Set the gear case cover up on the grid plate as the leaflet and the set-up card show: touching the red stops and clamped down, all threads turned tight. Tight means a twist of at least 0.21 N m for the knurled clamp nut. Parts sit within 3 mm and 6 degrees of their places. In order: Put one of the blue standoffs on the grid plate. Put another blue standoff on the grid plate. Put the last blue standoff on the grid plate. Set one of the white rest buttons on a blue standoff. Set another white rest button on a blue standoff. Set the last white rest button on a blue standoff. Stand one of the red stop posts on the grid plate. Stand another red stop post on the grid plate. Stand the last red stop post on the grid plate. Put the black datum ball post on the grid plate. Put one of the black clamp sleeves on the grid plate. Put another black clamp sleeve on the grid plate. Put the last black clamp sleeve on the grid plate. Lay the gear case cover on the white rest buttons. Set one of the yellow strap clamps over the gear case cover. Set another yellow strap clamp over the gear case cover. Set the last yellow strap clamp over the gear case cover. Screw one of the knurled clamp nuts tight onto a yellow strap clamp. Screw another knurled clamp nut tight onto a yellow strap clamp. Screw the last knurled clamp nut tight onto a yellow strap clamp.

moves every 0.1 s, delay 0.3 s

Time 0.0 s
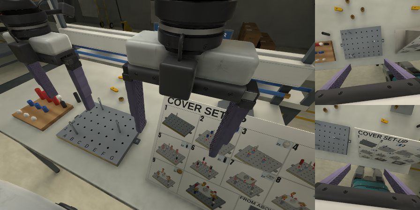C542 R505558290500600500593500463128e576506270 L436565326500600500593500463128e379499277

hold
B496500501
B485500502
B471500504
B458500507
B448500509
B442499509
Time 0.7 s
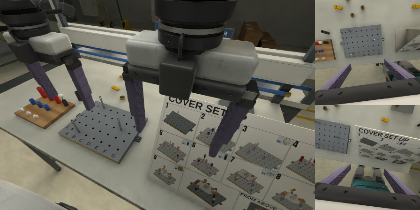C542 R505558289500600500593500463128e576506269 L436566326500600500593500463128e379499276

B441499509
B443499510
B449500509
B458500507
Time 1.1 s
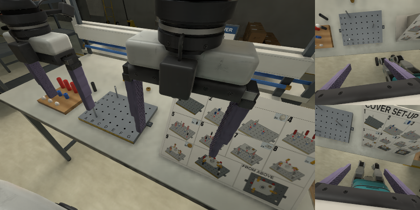C542 R505558290500600500593500463128e576506270 L436565326500600500593500463128e380499277

B470500505
B484500502
B496500503
B501500510
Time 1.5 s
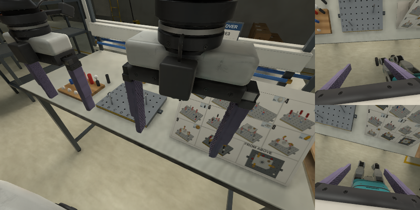C542 R505558290500600500593500463128e577506271 L436565326500600500593500463128e380499279

B502500521
B501500533
B500500543
R499500500 L499500500 B499500552
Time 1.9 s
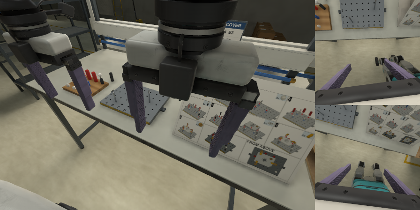C542 R505558290500600500593500463128e576506269 L436566326500600500593500463128e379499276

B500500560
L499500499 B500500566
B501500571
B501500575
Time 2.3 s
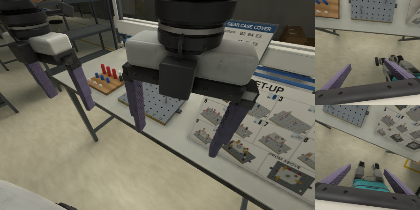C542 R505558290500600500593500463128e576506270 L436565326500600500593500463128e379499276

L499500500 B501500577
R499500500 B500500577
B500500576
B501500573
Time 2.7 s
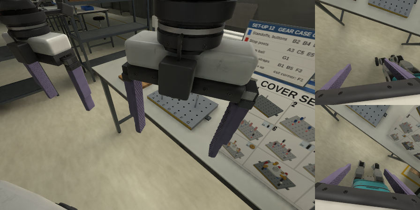C542 R505558290500600500593500463128e576506269 L436566326500600500593500463128e379499276

B501500568
L501500500 B501500561
R501500500 B501500553
B501500545
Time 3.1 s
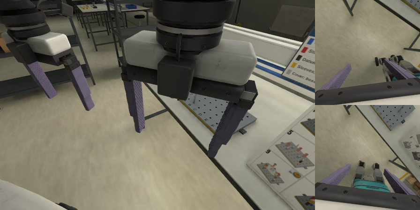C542 R505558290500600500593500463128e577506267 L436566326500600500593500463128e381500279

B500500536
B500500525
L501500500 B500500513
R501500500 B502500501
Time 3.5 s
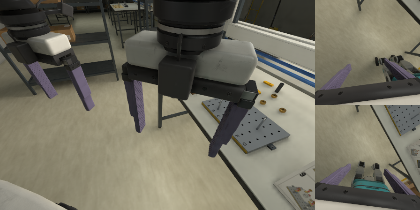C542 R505558290500600500593500463128e576506269 L436566326500600500593500463128e379499276

B510500489
L501500501 B521500475
R502501502 B533499462
L502501503 B543498450
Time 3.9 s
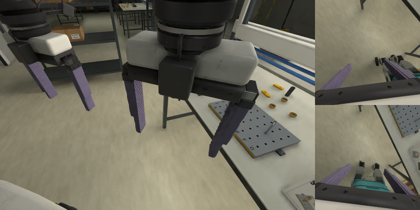C542 R505558290500600500593500463128e576506270 L436565326500600500593500463128e380499277

B552497441
L502500501 B558497433
B561496429
B563496427
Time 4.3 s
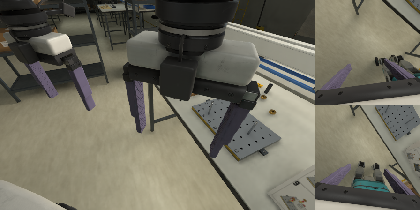C542 R505558290500600500593500463128e576506270 L437566326500600500593500463128e380499277

B562496427
B559496430
B554496436
B548497445
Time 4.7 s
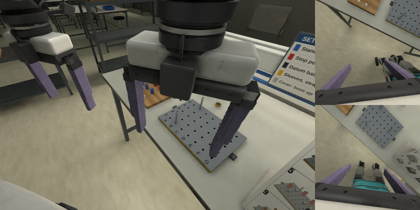C542 R505558290500600500593500463128e576506269 L437566326500600500593500463128e380498277

B539498455
B528499467
B516500481
L498499498
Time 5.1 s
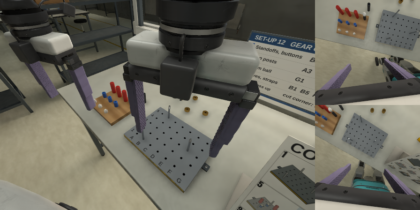C542 R505558289500600500593500463128e576506269 L437566326500600500593500463128e380498276

R498499498
L498500498
hold
hold
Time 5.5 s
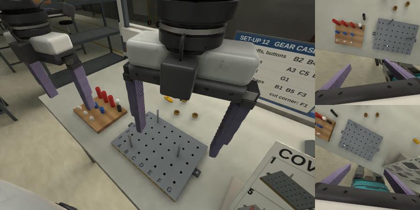C542 R505558290500600500593500463128e576506270 L436565326500600500593500463128e380499277

hold
hold
R512499500501501500500 L489503499500500500460
R525498499502502499500 L477506498500500500460
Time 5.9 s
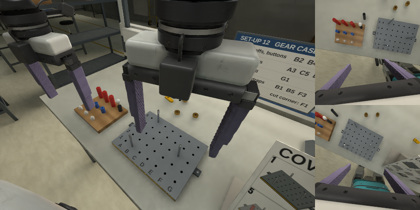C542 R505558290500600500593500463128e576506269 L436566326500600500593500463128e379499276

R537497499503503499500 L466509496500499500460
R545496499503504498500e536491475 L459511495e479529480
R550496499503505498500e538489469 L455512495e486512469
R553495498504505498500 L451512494500500502460e491499463
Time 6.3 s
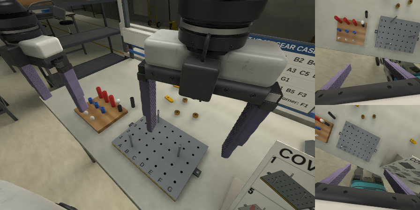C542 R515557289501600503592501461128e585506266 L427568325501600500593499464128e373509273

R556495498504505497500 L449514494500499502460
R560494498504505496500e535499461 L450516499500499502464
R563494499504505497500e533500456 L458517508
R564494499504506497500e531508458 L476519524500499501500
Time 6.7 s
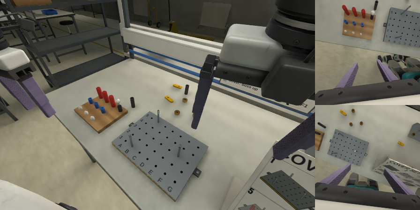C542 R535556289503600508589501455128e598505256 L410573323501600500593499464063e368512262

R564495499504506496500e527513462 L494521539
R561495499504505496500e521507460 L505521548e499541552
R558494498504505496500e517506461 L509520550
R553494498503505497500e513509469 L509520546
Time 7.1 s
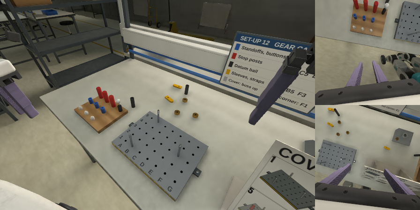C542 R566553288509598515585501447128e616508233 L396582332501600500594499465037e367516263

R549496499503505497500e510511476 L509519542501499501500e521572549
R547496500503504497500e508511479 L510519543e528552544
R549496499503504496500e507511479 L512519548501499501500e533529543
R547498498503504497500 L513522553e537516543
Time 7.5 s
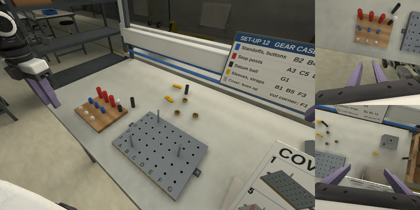C542 R589551287513597520581501441128e623512218 L400591352501600499594499465037e371545286

R531505499502503498500 L513523557e543512542
R515511500501502498500 L512523554e545506539
R505508500 L510524546
L507523535
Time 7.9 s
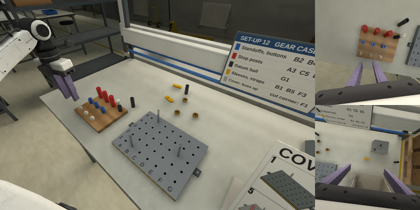C542 R607550287517596523578501437128e625516211 L405599371501600499594499466037e383554300

L503523519
L500520507
L498512502501499501500
hold
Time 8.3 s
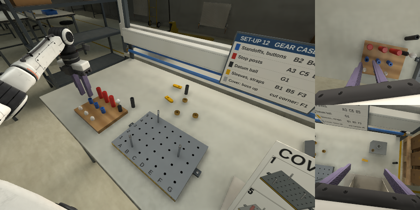C542 R609553286519595523577500436128e626519209 L410609388501600499594499466037e402555315

hold
hold
hold
hold
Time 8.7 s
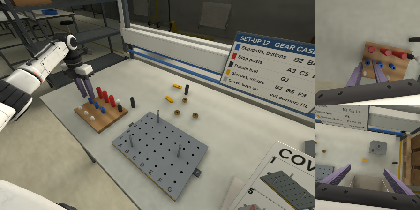C542 R609553286519595523577500436128e626518209 L409613389500600500594500466037e403557315

hold
L500509500
L500518500
L501518500
L501513500
L500507499
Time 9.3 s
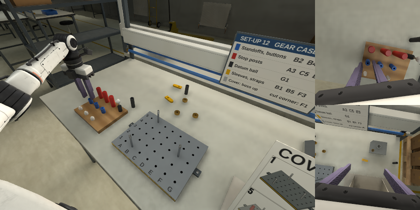C542 R609553287519595523577500436128e626518209 L409616389500600500594500467037e403558315

L500502500
hold
L500500500500500500463
hold
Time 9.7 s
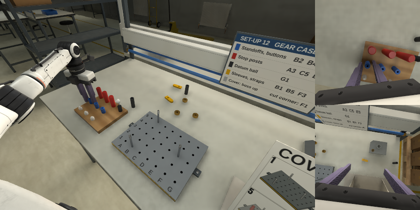C542 R609553287519595523577500436128e626518209 L410621389500600500594500467037e403560315

hold
hold
hold
hold
hold
